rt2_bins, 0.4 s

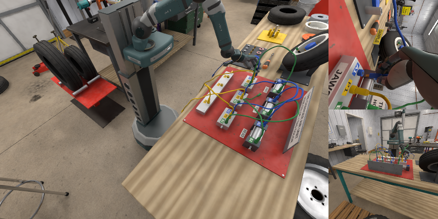R 658 353 950, 78 -11 -61, 24 96 14, 0, tips 12 39 123, 25 57 126, 4 47 123. Base. Camera 737 -576 1570, -45 44 -78, 77 63 -8

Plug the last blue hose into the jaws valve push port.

0 128 128 128 131 131 126 255 128 128 128 128 128 128 128 128 128 128 128 128
